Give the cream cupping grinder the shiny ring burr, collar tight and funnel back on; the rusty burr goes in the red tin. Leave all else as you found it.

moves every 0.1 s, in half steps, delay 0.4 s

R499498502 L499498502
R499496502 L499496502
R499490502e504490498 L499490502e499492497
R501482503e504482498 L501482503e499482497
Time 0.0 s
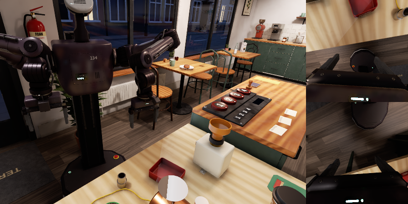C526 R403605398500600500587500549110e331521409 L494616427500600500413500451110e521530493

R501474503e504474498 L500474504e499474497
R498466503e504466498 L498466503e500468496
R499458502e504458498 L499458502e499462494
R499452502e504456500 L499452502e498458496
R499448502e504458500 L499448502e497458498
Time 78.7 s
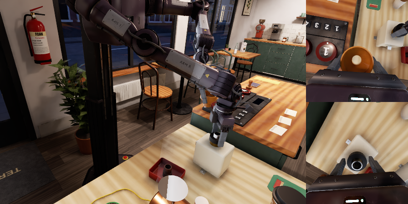C526 R571615400500600500507500400073e494525413 L577598459529592474434500425084e564493540

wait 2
R492494502
hold
R493496500
R493496500
hold
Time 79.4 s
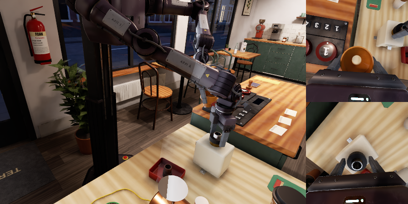C526 R571615400500600500517500401073e494525413 L577598459529592474434500425084e564493540

R493496500500500500460
R493496500500500500460
R493496503501500498460
hold
R493496500500500500460
R493496500500500500490
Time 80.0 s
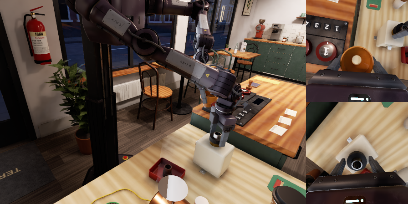C526 R571615400500600500517500401073e494525413 L577598459529592474434500425084e564493540

R493496500500508500490
R493496500500546500490
R493498500500586500500e489520503
R493498500500606500500
R493498500500608500500
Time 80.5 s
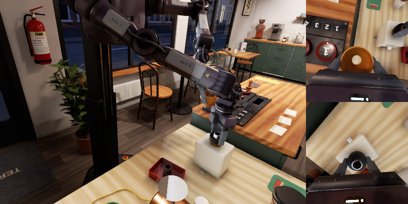C526 R571614400500600500517500401058e494525413 L577598459529592474434500425084e564493540

R493498500500608500500
R492498502500608500500
R493498503500608500500
R493498503500608500500
R494498501500608500500
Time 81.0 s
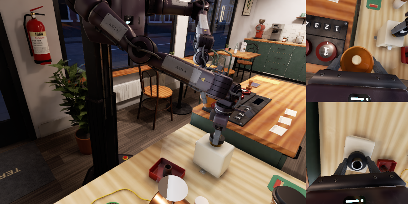C526 R571614400500600500444500417058e490531413 L577598459529592474434500425084e564493540

R494498501500608500500
R494498501500608500500
R494498501500608500500
R494496501500608500500
R494496501500608500500
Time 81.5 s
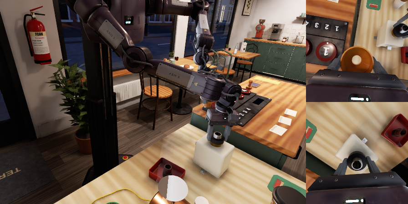C526 R571615400500600500400500507058e485539418 L577598459529592474434500425084e564493540

R494496501500608500500
R494498501500606500500
R494498501500606500500
R494496501500608500500
R494496501500608500500
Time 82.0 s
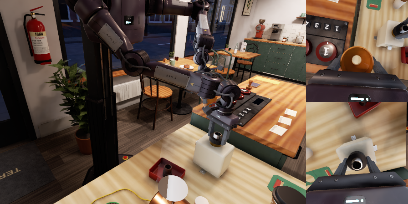C526 R571615400500600500456500590058e483544424 L577598459529592474434500425084e564493540

R494496501500608500500e533468515
R494496501500608500500e530472509
R494498501500606500500e514484499
R493498500500606500500e509488496
R493496500500608500500e509488496
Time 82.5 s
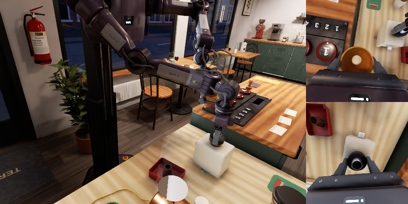C526 R571615400500600500555500583058e486542429 L577598459529592474434500425084e564493540

R493496500500608500500e505492496
R493496500500608500500e508492495
R493496500500608500500e508490495
R493498500500608500500e506492494
R493498500500608500500e508490495
